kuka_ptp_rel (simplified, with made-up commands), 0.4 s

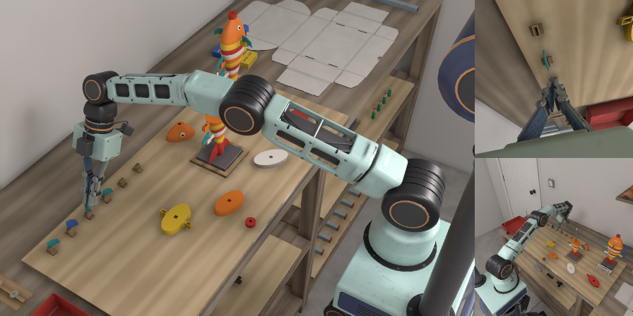R joints -9 66 -4 40 27 72 90, 714 199 66, 0 38 -92, -100 1 0, 2. Torso joints 354. Base. Camera -76 821 1121, 37 -61 -70, -85 -52 0

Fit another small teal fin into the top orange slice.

PTP_REL {A1 0.00, A2 -1.46, A3 -0.21, A4 -2.47, A5 -0.34, A6 3.62, A7 1.65}
GRIP(0.0)
